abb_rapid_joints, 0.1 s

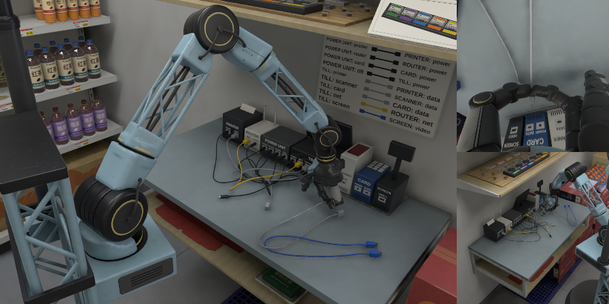R joints -17 38 -29 105 29 34 -106, 759 -64 43, 18 -4 -98, 21 98 0, 0, tips 0 -14 158, 30 106 172, 0 8 160, -30 101 174. Torso joints 457. Base. Camera -126 -818 851, 47 73 -49, 85 -53 2
MoveAbsJ [-17.4,37.6,-29.1,104.8,29.1,33.7,-105.9], vmax, fine, tool0;
g_MoveTo 0.0;
Set_thumb [0.0,-14.3,158.0];
Set_index [30.3,105.7,171.6];
Set_middle [0.0,8.0,160.2];
Set_ring [-30.3,101.0,174.2];
Set_torso [457.0];
Set_base [0.0,0.0,0.0];

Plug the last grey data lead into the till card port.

MoveAbsJ [-17.4,37.7,-29.2,104.8,29.0,33.8,-105.8], vmax, fine, tool0;
Set_thumb [0.0,-8.2,154.2];
Set_index [30.3,104.1,172.3];
Set_middle [0.0,-1.2,155.0];
Set_ring [-30.3,101.5,173.6];
